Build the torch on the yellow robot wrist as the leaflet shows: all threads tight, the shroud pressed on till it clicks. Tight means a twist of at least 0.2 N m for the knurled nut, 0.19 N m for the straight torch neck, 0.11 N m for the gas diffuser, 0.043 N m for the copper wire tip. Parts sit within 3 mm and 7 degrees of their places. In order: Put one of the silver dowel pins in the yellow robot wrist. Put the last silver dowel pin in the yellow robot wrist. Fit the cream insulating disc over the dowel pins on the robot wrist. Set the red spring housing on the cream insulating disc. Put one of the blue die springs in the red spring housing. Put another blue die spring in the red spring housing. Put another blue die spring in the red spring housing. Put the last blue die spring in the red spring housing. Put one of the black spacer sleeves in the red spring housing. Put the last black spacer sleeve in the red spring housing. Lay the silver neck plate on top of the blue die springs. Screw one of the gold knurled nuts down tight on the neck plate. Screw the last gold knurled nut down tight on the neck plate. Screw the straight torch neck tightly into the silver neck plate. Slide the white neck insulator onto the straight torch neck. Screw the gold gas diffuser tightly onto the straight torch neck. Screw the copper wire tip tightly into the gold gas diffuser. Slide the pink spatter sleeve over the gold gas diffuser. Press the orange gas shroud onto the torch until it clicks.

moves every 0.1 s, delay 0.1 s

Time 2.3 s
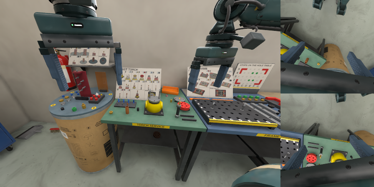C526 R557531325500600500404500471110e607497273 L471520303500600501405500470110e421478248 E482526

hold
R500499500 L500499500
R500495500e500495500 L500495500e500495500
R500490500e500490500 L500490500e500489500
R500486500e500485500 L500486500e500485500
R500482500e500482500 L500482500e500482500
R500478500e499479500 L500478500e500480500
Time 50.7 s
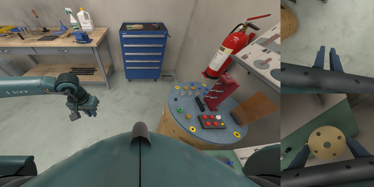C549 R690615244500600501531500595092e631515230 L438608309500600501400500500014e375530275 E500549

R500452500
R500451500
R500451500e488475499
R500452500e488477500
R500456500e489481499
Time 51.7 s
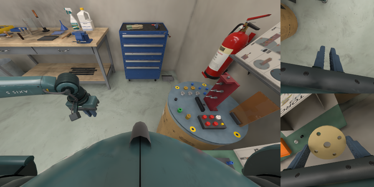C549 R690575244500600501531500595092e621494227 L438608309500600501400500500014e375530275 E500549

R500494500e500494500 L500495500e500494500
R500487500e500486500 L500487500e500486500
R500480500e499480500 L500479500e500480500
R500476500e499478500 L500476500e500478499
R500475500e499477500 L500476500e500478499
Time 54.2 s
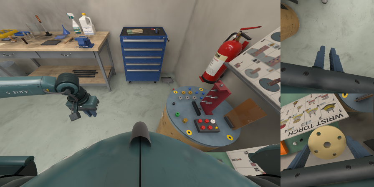C549 R671581255499600500510500599092e619497209 L438608309500600501400500500014e375530275 E500549

R488493516500492500500e506526484
R490490515500492500500e507528489
R492488514500493500500e508529493
R494486513500495500500e508527497
R497484512500496500500e508525501
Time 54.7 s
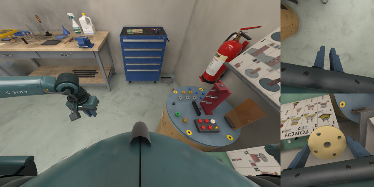C549 R665576263500600501495499600092e622512201 L438608309500600501400500500014e375530275 E500549

R498483511500497500500e508524504
R499484509500498501500e507520506
R500485507e506514508
R501487506e505510508
R500491504e503507505
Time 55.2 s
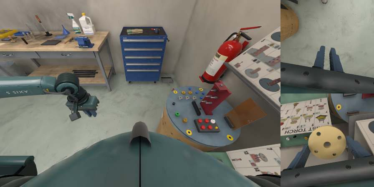C549 R665567268499600501491499600092e626523204 L438608309500600501400500500014e375530275 E500549

R500495502e501503502
Re500501500
hold
hold
R500500500500500499500
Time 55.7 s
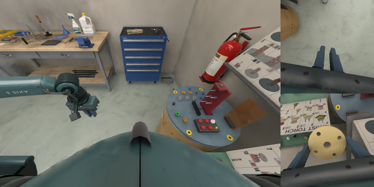C549 R665566269499600501491499600092e627525206 L438608309500600501400500500014e375530275 E500549

R496500501500499499500
R478502506500494500500
R459506512500489500500e498504494
R450507514500488500500
R448507515500487501500
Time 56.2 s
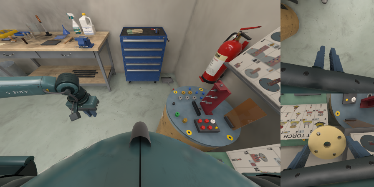C549 R653567273501600501480500598092e627526204 L438608309500600501400500500014e375530275 E500549

R449507515500487501500
R449507515500487500500
R449507515500487500500
R449507515500487501500e507506517
R449507515500487501500e508507523
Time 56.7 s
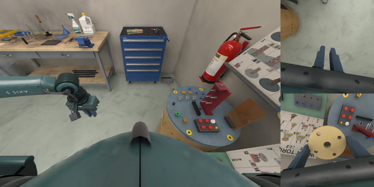C549 R625571281501600500457500590092e628526206 L438608309500600501400500500014e375530275 E500549

R449507515500487501500e509507527
R449508515500487501500
R450507515500487500500
R449507515500487500500
R449507515500487500500
